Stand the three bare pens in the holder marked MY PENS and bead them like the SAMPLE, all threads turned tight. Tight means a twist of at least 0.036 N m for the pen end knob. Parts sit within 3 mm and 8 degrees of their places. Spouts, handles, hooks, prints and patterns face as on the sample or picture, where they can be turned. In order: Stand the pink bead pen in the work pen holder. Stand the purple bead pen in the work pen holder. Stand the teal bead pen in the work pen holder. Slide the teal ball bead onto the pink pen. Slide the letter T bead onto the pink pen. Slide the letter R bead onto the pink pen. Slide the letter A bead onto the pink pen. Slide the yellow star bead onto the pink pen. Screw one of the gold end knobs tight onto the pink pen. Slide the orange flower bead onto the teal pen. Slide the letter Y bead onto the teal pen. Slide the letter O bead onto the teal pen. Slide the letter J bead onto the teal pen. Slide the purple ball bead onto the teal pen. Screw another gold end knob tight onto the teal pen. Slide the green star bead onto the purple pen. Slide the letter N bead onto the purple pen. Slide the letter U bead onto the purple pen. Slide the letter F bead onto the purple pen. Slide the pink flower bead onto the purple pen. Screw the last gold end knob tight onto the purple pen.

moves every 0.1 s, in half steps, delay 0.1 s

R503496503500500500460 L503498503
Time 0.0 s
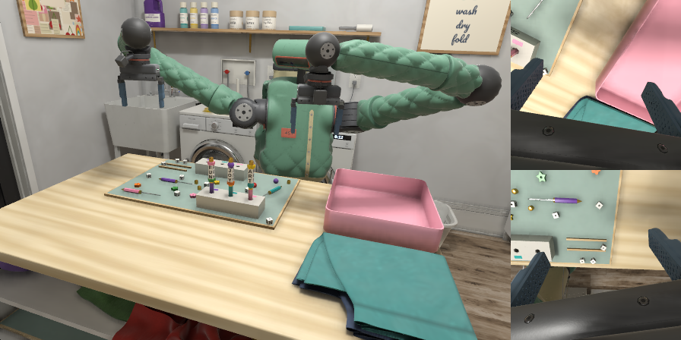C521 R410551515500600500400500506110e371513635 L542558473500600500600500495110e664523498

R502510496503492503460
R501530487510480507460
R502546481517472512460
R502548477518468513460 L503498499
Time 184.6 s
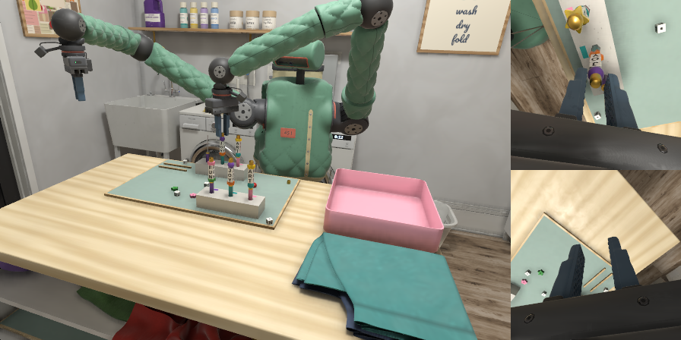C521 R361547514500600500441500581028e375506639 L472577529500600500426500433021e589471527

L503496503
hold
hold
L504498502500508500497
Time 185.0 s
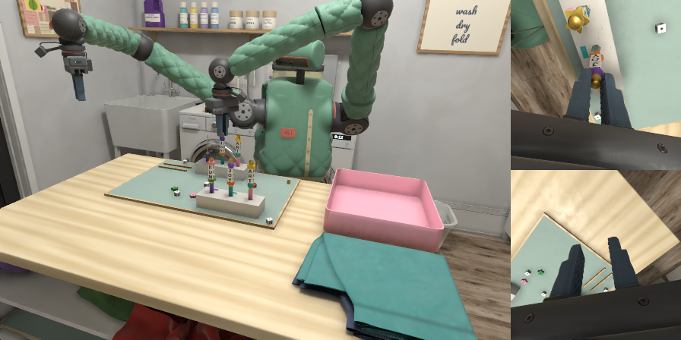C521 R361547514500600500441500581028e375507639 L472577529500600500426500433012e589471527

L504498502500546500497
L501498503500588500497
L502498501500612500505
L502498501500616500500
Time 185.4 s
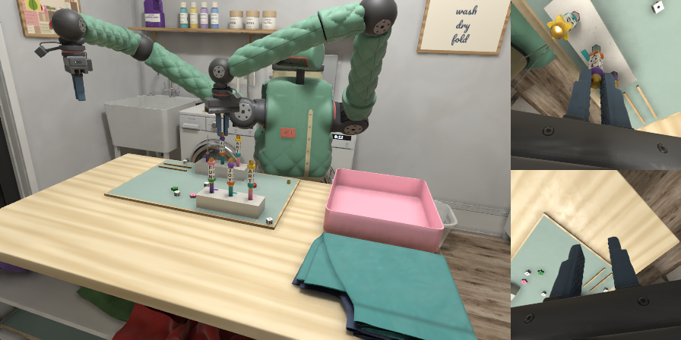C521 R361547514500600500441500581028e375506639 L472577529501600500403501478012e591480517

L503498503499616502500
L502498505500618500500e497578437
L503498503500618500500
L501498503500616500500
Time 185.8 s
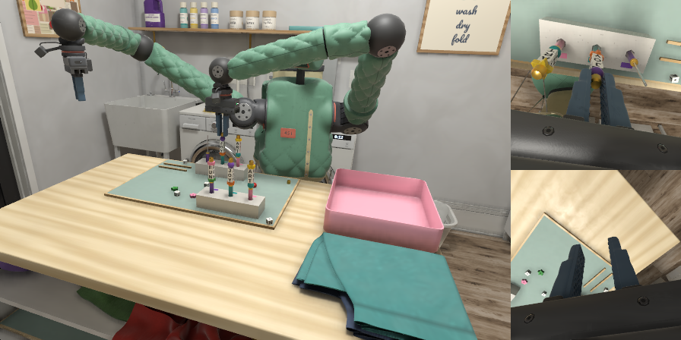C521 R361547514500600500441500581028e375507639 L472577529500600500417500556012e593495504

L502498501500616500500
L504498502500618500500e488576453
L504498502500616500500
L503498503500618500500
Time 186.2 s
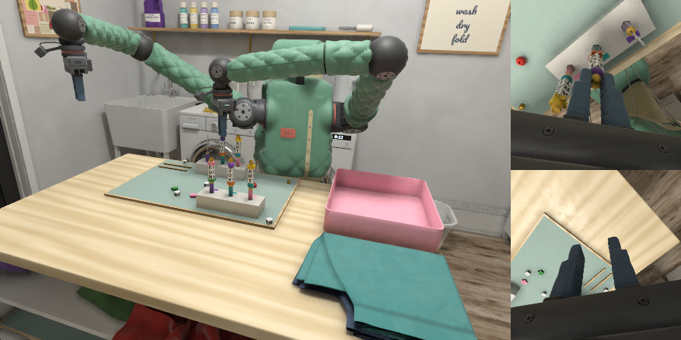C521 R361547514500600500441500581028e375506639 L472577529500600500484500599012e594509495

L503498503500618500500
L501498503500618500500e482568472
L501498503500618500500
L501498503500618500500
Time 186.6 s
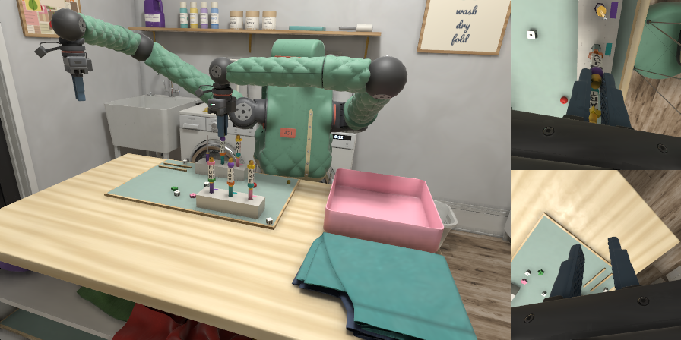C521 R361547514500600500441500581028e375507639 L472577529500600500562500578012e592522489

L503498503500618500500
L504498502500616500500e481556483
L504498502500618500500
L501498503500616500500
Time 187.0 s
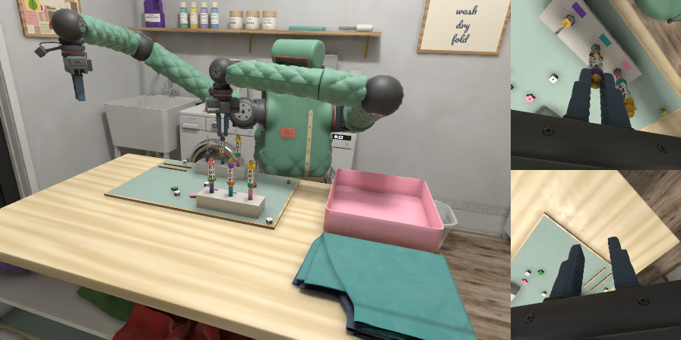C521 R361547514500600500441500581028e375506639 L472577529500600500600500507012e590533485

L501498503498616499500
L502496501498618499500
L504498502500618500500
L503498503500616500500
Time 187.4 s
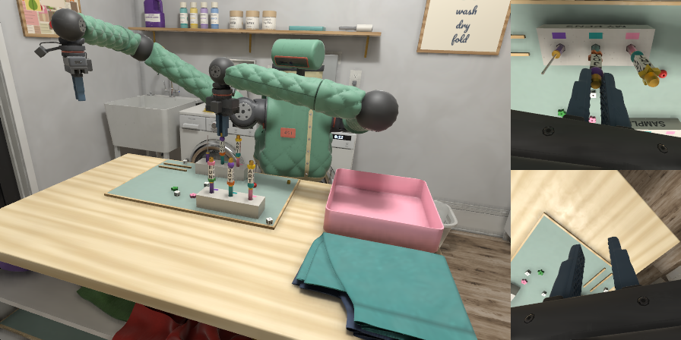C521 R361547514500600500441500581028e375506639 L472577529500600500573500431012e587544482

L503498503498614499500
L501498503498608499500
L501496503500570500500
hold
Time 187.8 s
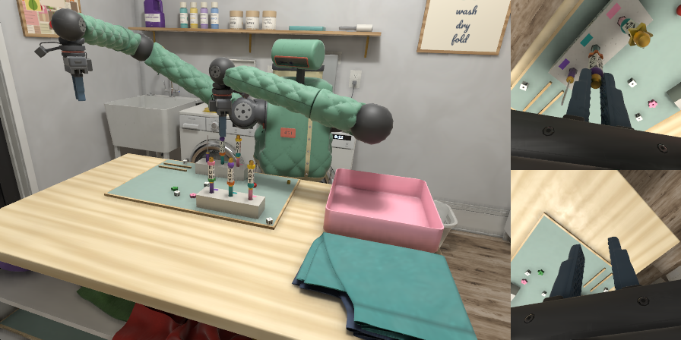C521 R361547514500600500441500581028e375506639 L472577529500600500511500401012e585552481

hold
L504498502
hold
hold
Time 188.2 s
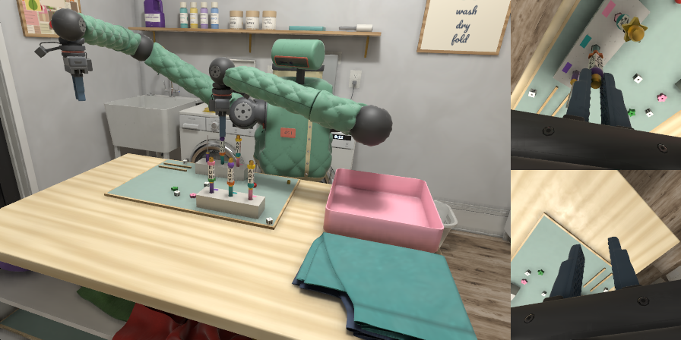C521 R361547514500600500441500581028e375506639 L472577529500600500510500400012e585552481

hold
L501496503500500500510
L501496503500500500509
hold
hold
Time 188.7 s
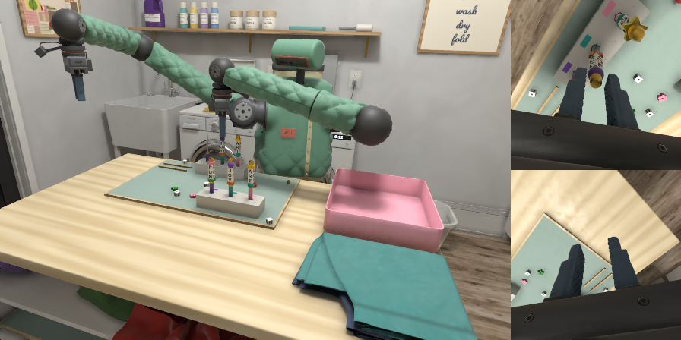C521 R361547514500600500441500581028e375506639 L472577529500600500510500400022e585552481

L504498502500476500500e499492502
L504498502500432500500
L504496502500398500500
L501496503500384500500
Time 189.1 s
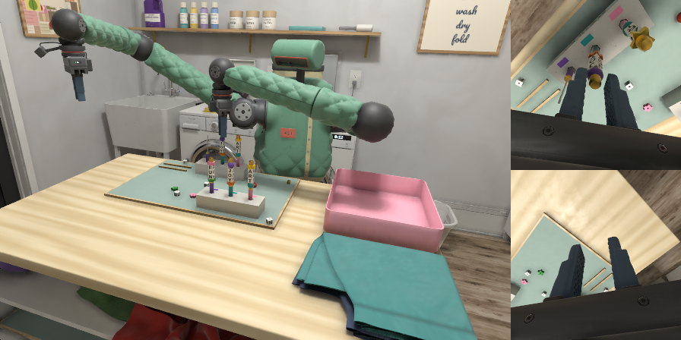C521 R361547514500600500441500581028e375507639 L472577529500600500548500412021e586547482

L501498503500384500500
L501498503500386500500
L504496502500384500500e506452511
L504496502500384500500
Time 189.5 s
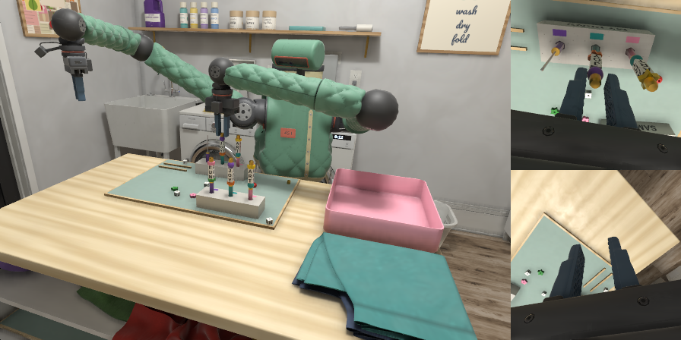C521 R361547514500600500441500581028e375507639 L472577529500600500597500475021e589538484

L504496502499384502500
L501498503499384502500
L502496501500382500500
L501496503500384500500
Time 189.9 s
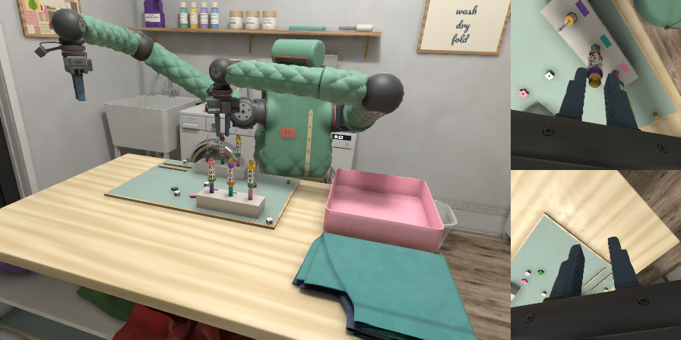C521 R361547514500600500441500581028e375506639 L472577529500600500584500554021e591528487

L504496502500382500500e501444522
L503496503500384500500
L501496503500384500500
L501498503499386502500
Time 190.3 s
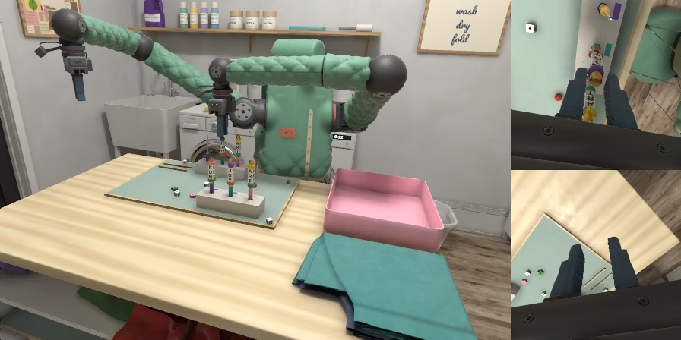C521 R361547514500600500441500581028e375506639 L472577529501600500517499599021e593515492

L502496501499384502500e496440533
L504496502500382500500
L504496502500384500500
L503496503500384500500
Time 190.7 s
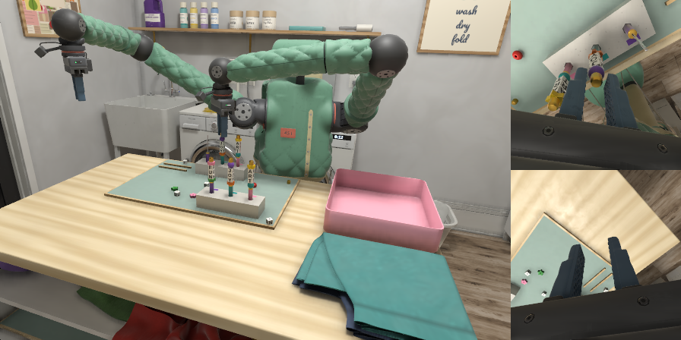C521 R361547514500600500441500581028e375507639 L472577529500600500440500580021e594502499

L502496501500384500500
L502496501500382500500e483432554
L502498501500386500500
L503496503498384499500
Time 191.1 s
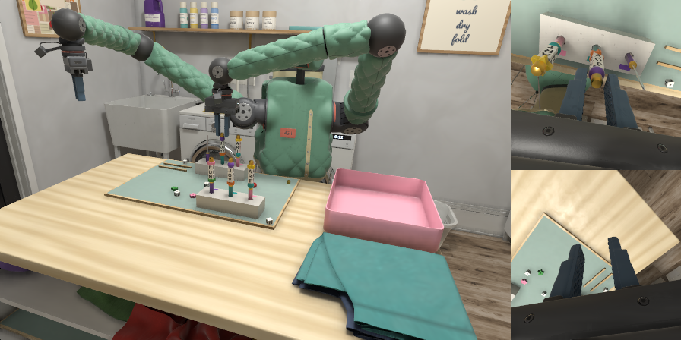C521 R361547514500600500441500581028e375507639 L472577529500600501400500510021e593487510

L503498503498386499500
L504496502500382500500
L502496501500406500500
L502496501500450500500
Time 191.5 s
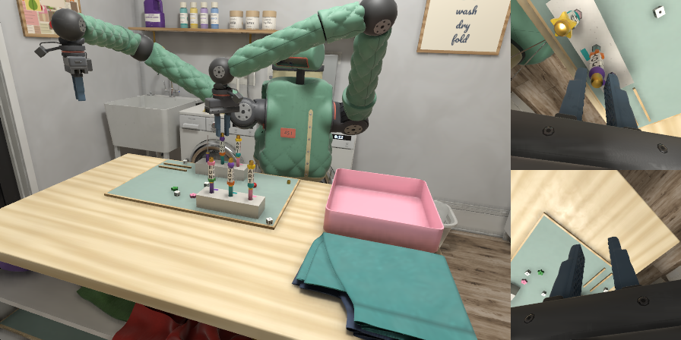C521 R361547514500600500441500581028e375507639 L472577529500600500422500438021e590474524

hold
hold
hold
L503496503499500502488
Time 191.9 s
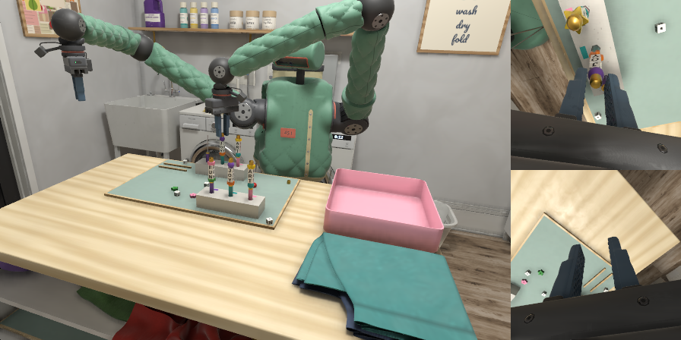C521 R361547514500600500441500581028e375507639 L472577529500600500425500433021e590473525

hold
hold
hold
L502498501500526500500
